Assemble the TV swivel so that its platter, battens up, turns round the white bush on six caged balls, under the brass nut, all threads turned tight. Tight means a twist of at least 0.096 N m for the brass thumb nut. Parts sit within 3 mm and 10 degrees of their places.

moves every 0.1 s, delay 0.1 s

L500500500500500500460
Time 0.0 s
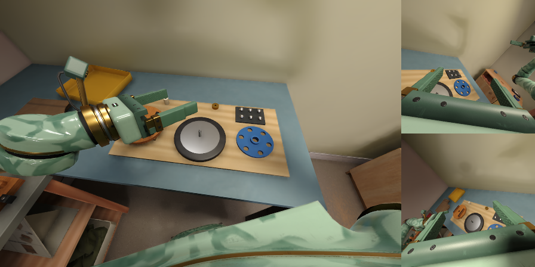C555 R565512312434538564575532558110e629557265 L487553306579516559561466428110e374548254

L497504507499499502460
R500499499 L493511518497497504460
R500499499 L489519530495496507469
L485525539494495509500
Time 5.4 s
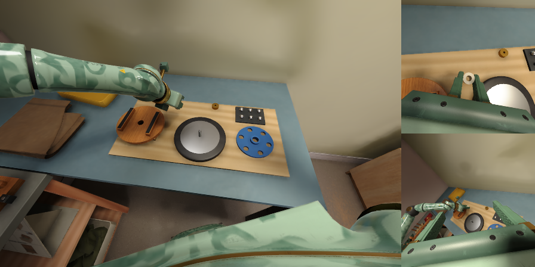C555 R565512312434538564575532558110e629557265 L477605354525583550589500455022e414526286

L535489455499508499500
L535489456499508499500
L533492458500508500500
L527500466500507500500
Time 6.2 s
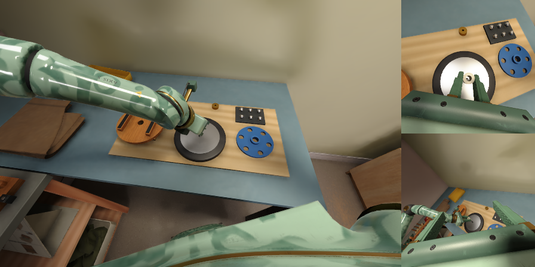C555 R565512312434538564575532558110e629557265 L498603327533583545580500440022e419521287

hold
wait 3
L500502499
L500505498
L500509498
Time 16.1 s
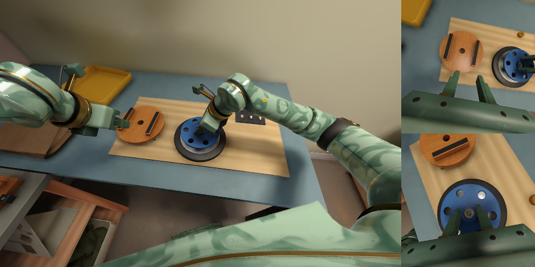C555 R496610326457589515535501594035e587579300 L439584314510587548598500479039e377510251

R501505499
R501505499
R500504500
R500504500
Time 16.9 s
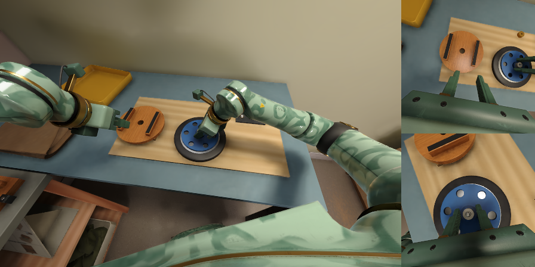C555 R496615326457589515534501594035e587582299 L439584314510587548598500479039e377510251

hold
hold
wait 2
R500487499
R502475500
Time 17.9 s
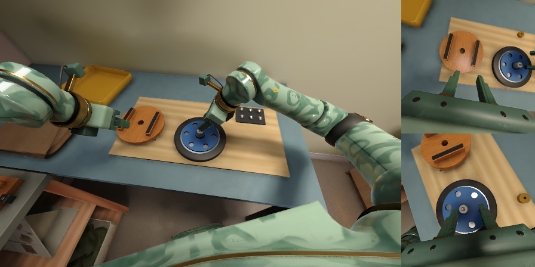C555 R502603330456589516534500594033e591576301 L439584314510587548598500479039e377510251

R544507525e529495482
R544508525500499501500
R544508525
R544508525
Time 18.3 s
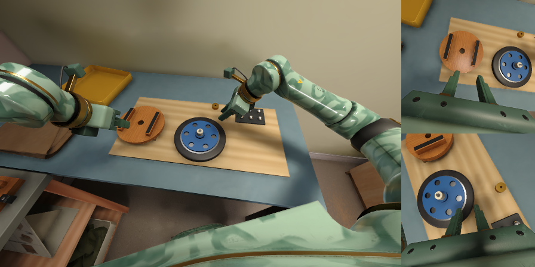C555 R520606341455588515533501594027e603573295 L439584314510587548598500479039e377510251

R544509525501500500500
R541510524
R530514517501499500500
R517518509
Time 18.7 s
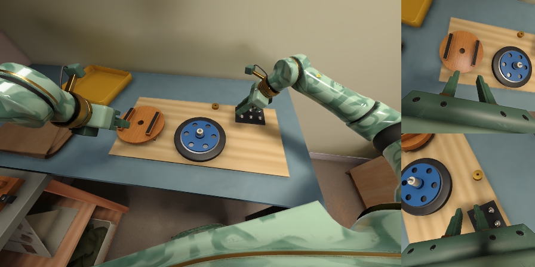C555 R538610351455588516533500594027e610569289 L439584314510587548598500479039e377510251

R506513504500500500500
hold
hold
R500499499
hold
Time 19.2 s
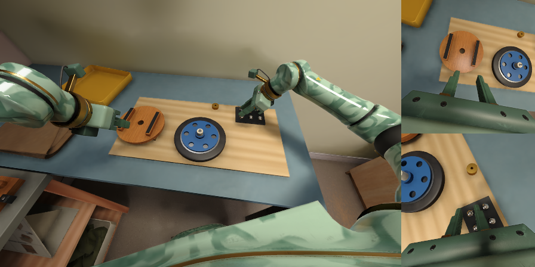C555 R540614353454588515532500595027e611570288 L439584314510587548598500479039e377510251

hold
hold
R500506500
R501513500
R501514500499499500500
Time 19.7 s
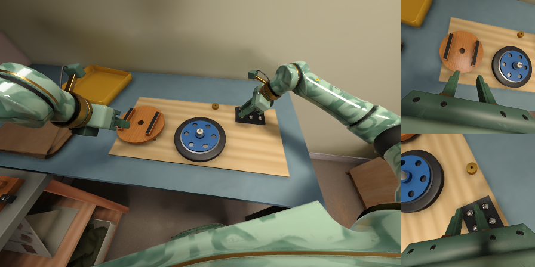C555 R541616353455588515532500595027e611570288 L439584314510587548598500479039e377510251

R501511500
R500507500500500500500
R500504499
hold
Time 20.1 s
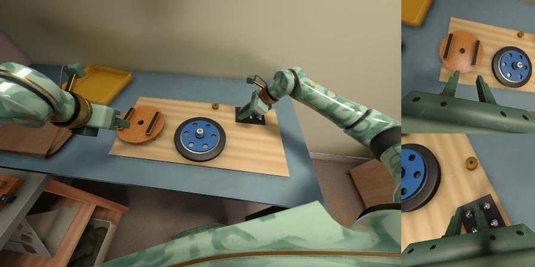C555 R541620353454588514532501595027e610572288 L439584314510587548598500479039e377510251

hold
R500500500500500500486
hold
hold
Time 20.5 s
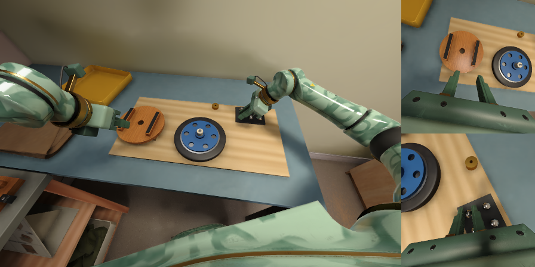C555 R541621353454588515532501595017e610572288 L439584314510587548598500479039e377510251

hold
R500497499500500500496
R498485499500499500500
R493473497500498500500
R476472492500497500500
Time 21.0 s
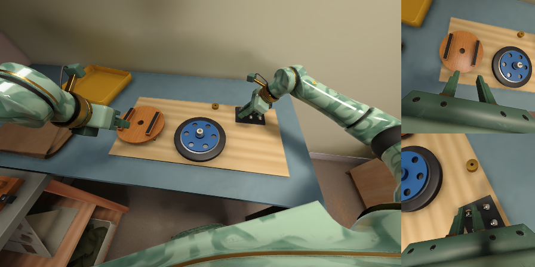C555 R540617353454588514531501595017e610571288 L439584314510587548598500479039e377510251

R459479488500497500500
R448486486501497501500e475511518
R446491485501497501500e471513518
R445493484500497501500e467511519
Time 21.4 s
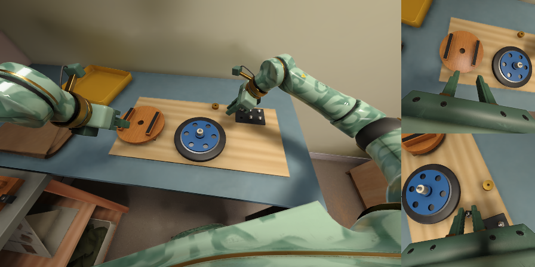C555 R523609347453588513527500596017e605571294 L439584314510587548598500480039e377510251

R445492483500497501500e465508519
R445493483500497501500e462507518
R448496485501497500500e462507516
R462506489501497500500
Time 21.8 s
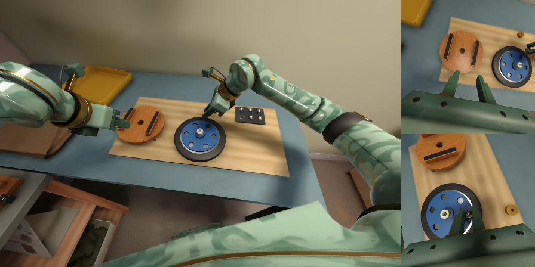C555 R499606341452587511522500598017e590575302 L439584314510587548598500480039e377510251

R477515493500498501500
R490513497500499501500
R498505498
hold
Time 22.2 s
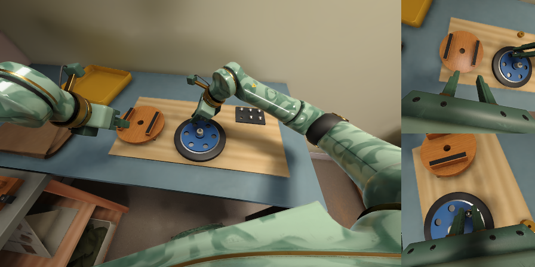C555 R490611338452587510520500598017e581579304 L439584314510587548598500479039e377510251

hold
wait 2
R500505500
R501510500
R501511499
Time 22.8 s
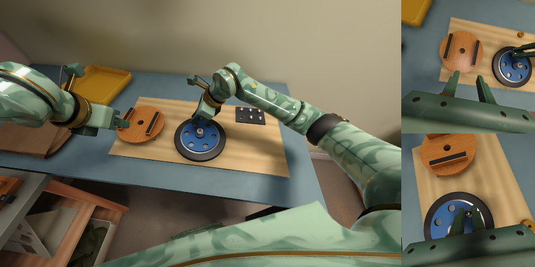C555 R491611338452587510520500598017e581579303 L439584314510587548598500479039e377510251

R500509500
R500506500
R500503500500500500511
hold
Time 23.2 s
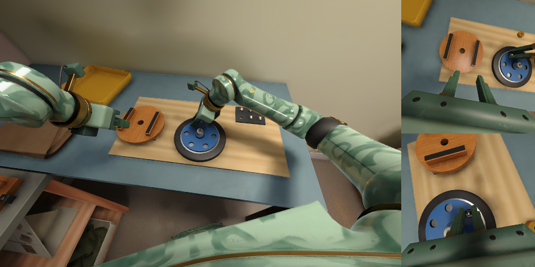C555 R491615338452587510520500598017e581581302 L439584314510587548598500480039e377510251

R500500499
hold
hold
hold
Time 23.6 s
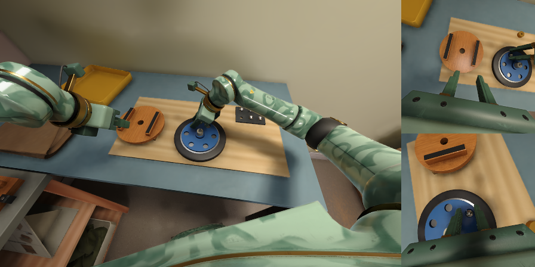C555 R491616338452587510520500598028e581581302 L439584314510587548598500480039e377510251

R501487500
R504475502500502500500
R518473508500503500500
R532480514500504500500
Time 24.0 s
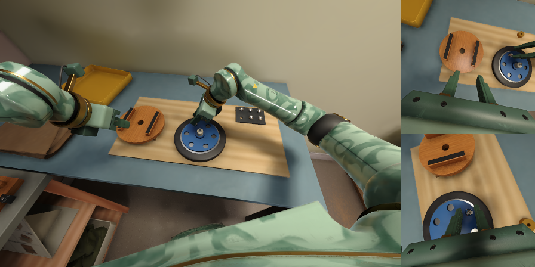C555 R492609339452587511521500598028e582579303 L439584314510587548598500479039e377510251

R542491519500504500500
R546500522500504500500
R547504522500503500500e526496486
R547505522500503500500
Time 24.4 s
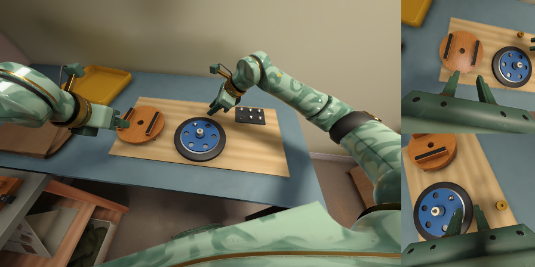C555 R510607347453587513527500596028e593574301 L439584314510587548598500479039e377510251

R547505522500504500500
R547505523500504500500
R547505522500504500500
R544505521500503500500
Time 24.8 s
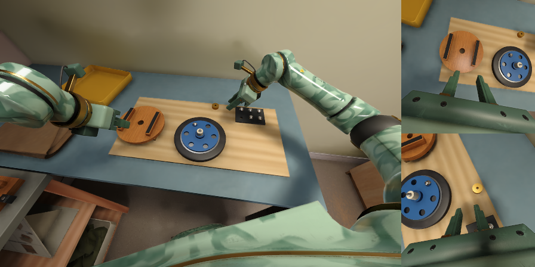C555 R530609357453587516532500595028e602571296 L439584314510587548598500479039e377510251

R533511515500503500500
R520516509
R509513504
R502504501501501500500
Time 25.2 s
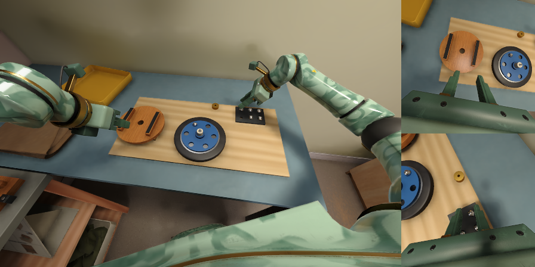C555 R542614363453587517535500594028e606570293 L439584314510587548598500479039e377510251

hold
hold
hold
R500507500
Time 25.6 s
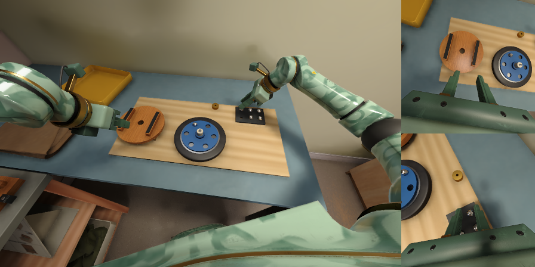C555 R542614363453587518536500593028e607571292 L439584314510587548598500479039e377510251

R500513500499500499500
R499513499
R500509500500500500500
R500506499
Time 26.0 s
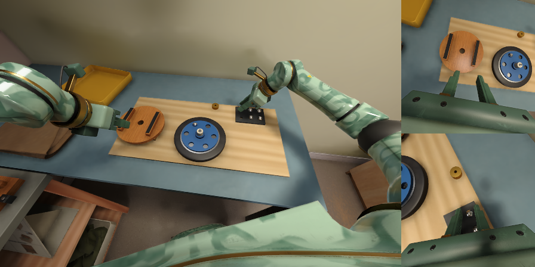C555 R542619363454587517536500593028e606572292 L439584314510587548598500479039e377510251

R500503500
hold
R500500499
R500500499500500500485
